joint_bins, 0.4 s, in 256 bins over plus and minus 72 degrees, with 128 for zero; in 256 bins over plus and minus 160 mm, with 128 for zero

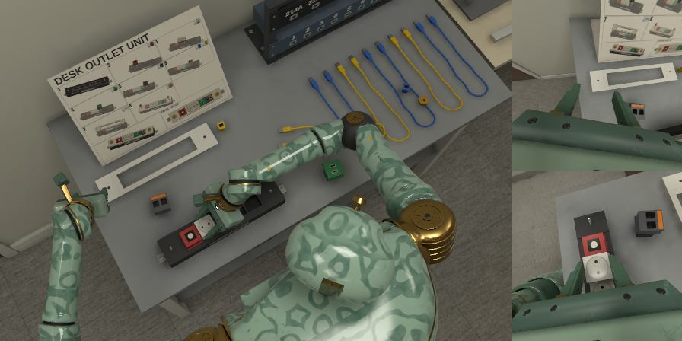R joints 76 15 -91 104 -131 62 -18, 391 116 73, 0 58 -81, 100 0 0, 44. L joints 55 61 -43 106 -140 79 -6, 577 326 159, 54 -19 -82, -33 -94 0, 59. Torso joints 289. Base. Camera 34 164 1430, 29 -16 -94, -50 -86 -1

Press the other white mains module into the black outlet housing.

126 128 127 126 128 127 127 69 128 128 128 128 128 128 128 136 128 128 128 128
